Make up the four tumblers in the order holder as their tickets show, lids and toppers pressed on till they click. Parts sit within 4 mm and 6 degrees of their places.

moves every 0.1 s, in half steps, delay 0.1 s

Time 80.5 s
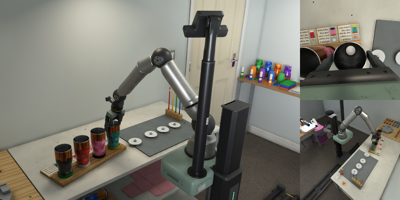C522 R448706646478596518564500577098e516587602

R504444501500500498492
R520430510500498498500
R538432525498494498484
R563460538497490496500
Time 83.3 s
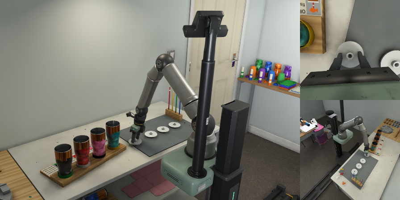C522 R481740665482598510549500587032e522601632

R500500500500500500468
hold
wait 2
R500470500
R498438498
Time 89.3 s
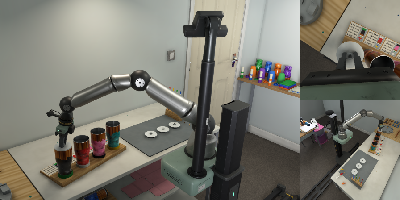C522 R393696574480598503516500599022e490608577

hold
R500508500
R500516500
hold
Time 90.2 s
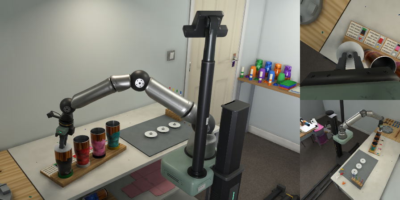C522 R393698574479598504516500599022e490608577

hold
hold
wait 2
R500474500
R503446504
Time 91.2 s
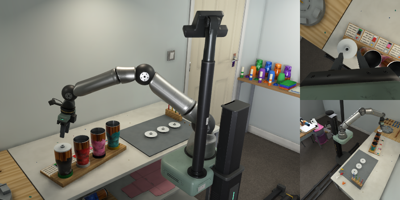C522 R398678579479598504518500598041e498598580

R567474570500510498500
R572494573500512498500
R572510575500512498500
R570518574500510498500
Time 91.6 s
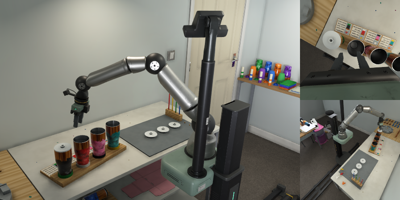C522 R414676595481598505526500597041e510587586

R570522574500510498500
R572522573500510498500
R572522575500510498500
R570520576500508498500
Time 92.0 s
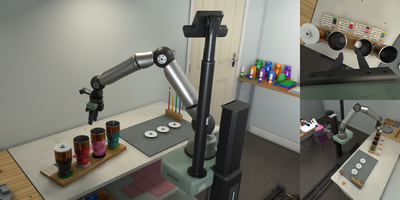C522 R428680610482598506532500595041e517583590

R572522573500508498500
R572522571500510498500
R570522574500510498500
R570522576500510498503
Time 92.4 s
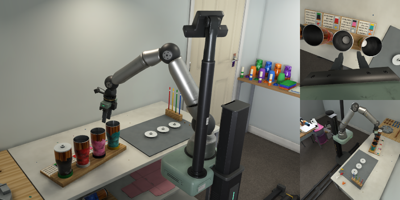C522 R446685628483598507540500592041e526579596

R572522575500510498500
R572520573500510498500
R572520571500508498500
R570522574500508500500
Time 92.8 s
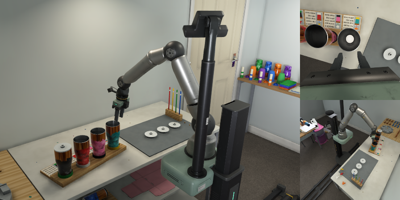C522 R460689642485599507546500589044e530578600

R570524574500510498500
R570522574500510498500
R572522573500510498500
R574522575500510498500
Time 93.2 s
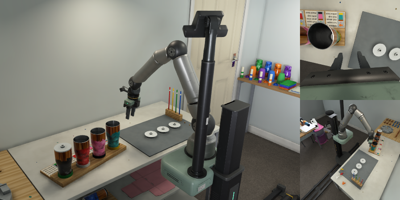C522 R475694659486599508552500586044e535578607

R572524573500510498500
R570526572500510500500
R568532572500510500500
R565544569500510498500
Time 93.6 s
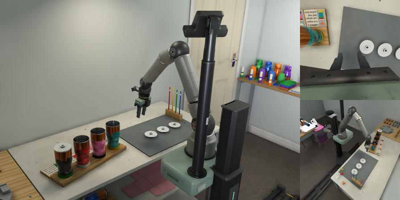C522 R492700675487599508558501581044e538580615

R559558559500510498500
R551570553502508498500
R539582541
R526588527500502500500
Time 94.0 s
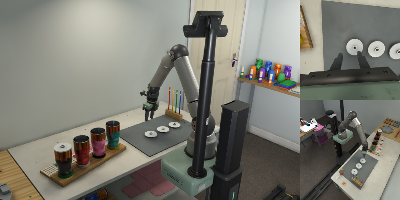C522 R505717689490599509563500578044e539590631

R515576515
R507554507
R500526500
R500508498
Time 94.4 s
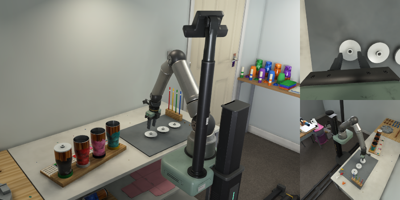C522 R507729691489599509564500577044e538597639

hold
hold
R500522500
R500544500
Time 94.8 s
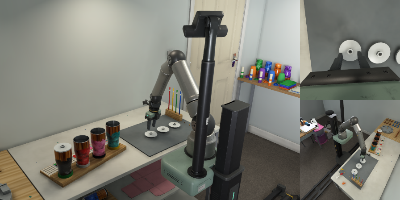C522 R507729691489599509564500577044e538597639

R500550502
R500542500
R500524500
hold
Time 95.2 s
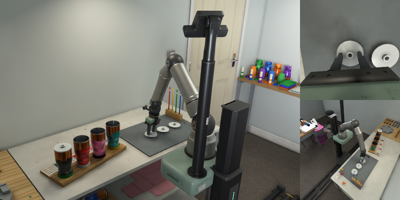C522 R507740690489599509564500577044e536604644

hold
R500500500500500500460
R500500500500500500460
R500500500500500500464
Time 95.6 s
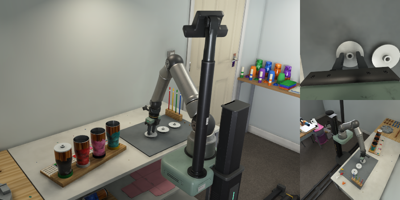C522 R507740691489599509564500577022e536604644

hold
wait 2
R500470498
R498440498
R494414493
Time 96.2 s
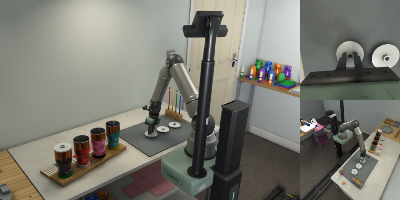C522 R507735691489599509564500577021e537600641

R487400488
R480396480
R470400471500498500500e502446430
R457412460500494500500
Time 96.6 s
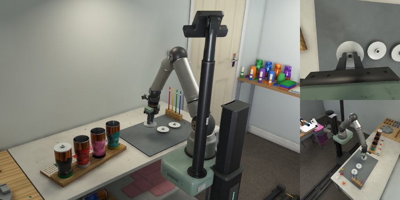C522 R503714687489599509564500577021e539587627

R447426448500492500500
R436444437500492500500
R429458431500492500500
R424468428498492500500
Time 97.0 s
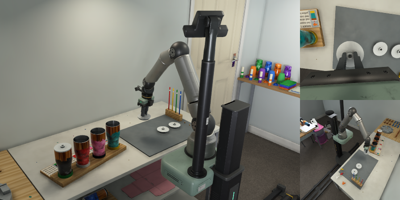C522 R493700677489599509560500580021e538581616

R424474428498492500500
R424474426500492500500
R424474426500492500500
R424474426500492500500
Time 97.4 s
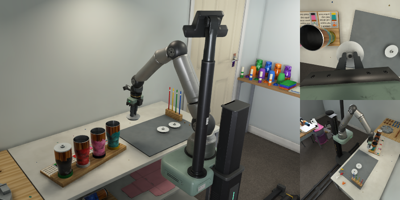C522 R474692658488599508554500584021e533578605

R424476426500492500500
R424474426500492500500
R424474426500492500500
R424474426498492500500
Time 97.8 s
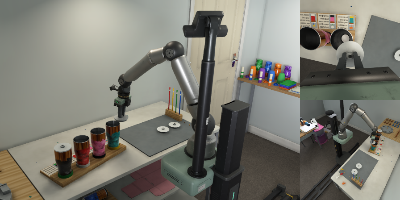C522 R459687644488599507549499587021e530578600

R424476426498490500500
R424476428500490500500
R424474426500492502500
R423474424500492502500
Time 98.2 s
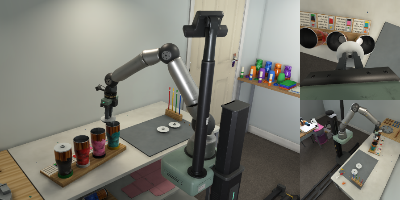C522 R442682628488599506543500590021e523580596

R424476426500492500500
R424482426500492500500
R424492426500492500500
R429518431500492500500
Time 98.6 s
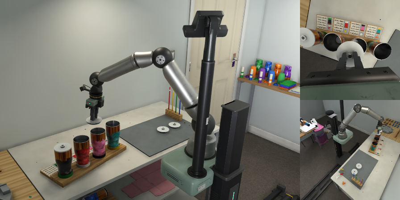C522 R423676609487599505537500593021e512587589

R439544441500494500500
R462554463498496502500
R483548485
R496528499
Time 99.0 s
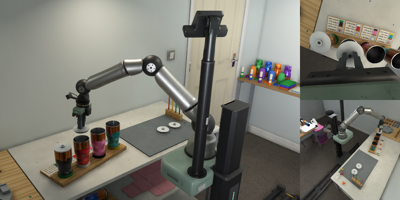C522 R411685598487599505533500594021e503594587

R500510500
hold
hold
R500520502
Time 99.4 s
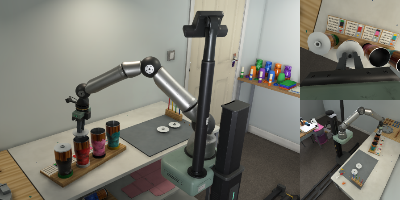C522 R411688598486599504533500594021e502594587

R500536500
R500536500
R500528500
R500522500
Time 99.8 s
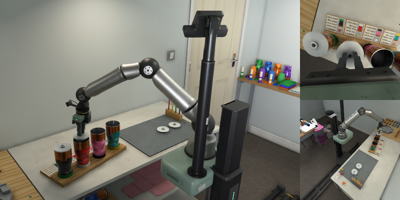C522 R411694598487599504533500594021e500597588

R500520500
R500522500
R498526500
R498536500
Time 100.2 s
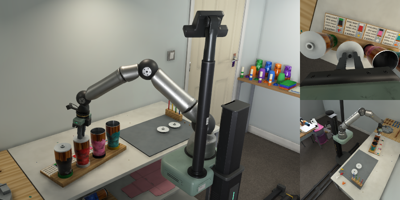C522 R411697598486599505533500594021e499598588

R500544500
R500544502
hold
hold
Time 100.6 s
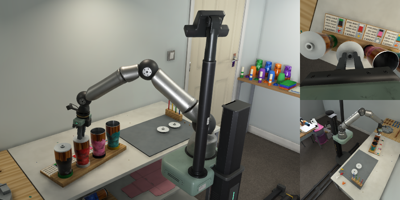C522 R411698598485599505533500594021e499598588

R502524500499500496509
R502508500
R502500500
R502496500
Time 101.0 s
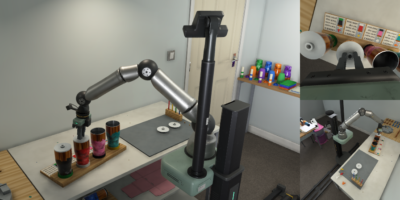C522 R411698598487599505533500594022e499598588

R502490500
R500484500
R500486500
hold
